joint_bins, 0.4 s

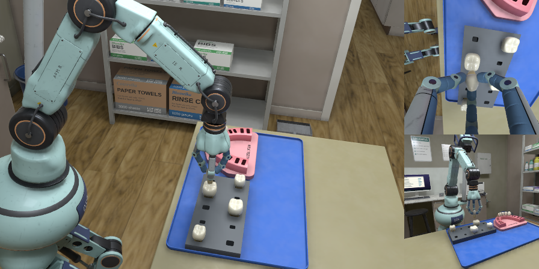R joints 13 14 108 3 49 25, 424 -99 128, 0 0 -100, 77 -64 0, 22, tips 0 -20 146, 16 10 146, -16 9 146. Torso joints 228. Base. Camera 246 -971 905, 13 80 -59, 99 -13 5

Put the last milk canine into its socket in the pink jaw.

86 133 109 118 141 119 13 128 128 128 128 128 128 128 128 128 128 128 128 128
